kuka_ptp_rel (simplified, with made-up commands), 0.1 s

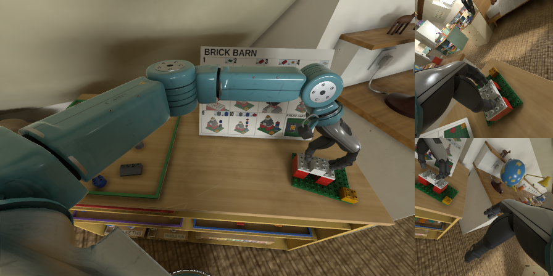R joints 19 82 27 138 78 -88 44, 455 -355 199, 0 0 -100, 100 0 0, 96, tips 15 -12 123, 21 106 124, 4 106 125. L joints 104 8 -84 74 92 -57 -14, 588 -95 96, 0 0 -100, -22 98 0, 44, tips 15 -16 124, 23 -76 125, 6 -76 125. Torso joints 111. Base. Head 32 49. Camera 230 41 456, 56 35 -75, 53 -85 0

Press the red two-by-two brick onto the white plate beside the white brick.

R: PTP_REL {A1 0.02, A2 0.10, A3 -0.05, A4 -0.06, A5 0.03, A6 0.09, A7 0.01}
L: PTP_REL {A1 0.59, A2 5.55, A3 -0.47, A4 7.34, A5 -0.72, A6 0.57, A7 2.79}
L: GRIP(44.7)
